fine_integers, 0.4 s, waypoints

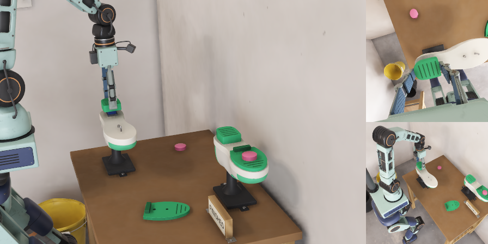R 357 126 219, 0 0 -100, 0 -100 0, 74. Camera 81 -1742 876, 25 89 -37, 96 -28 -5
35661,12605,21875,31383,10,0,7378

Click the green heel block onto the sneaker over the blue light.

36001,12804,20392,30825,1,-1289,6023
